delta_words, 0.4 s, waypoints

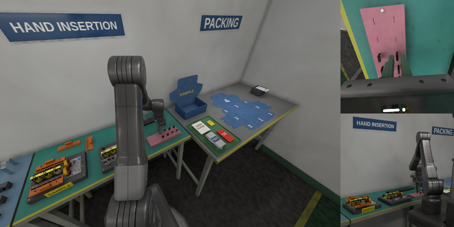R -75 642 611, 0 100 0, -52 0 86, 13. Base. Camera 701, 0 62 78, 100 0 0

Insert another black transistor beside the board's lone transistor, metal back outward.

R down 10 away 1 tipaway 0 B500500500
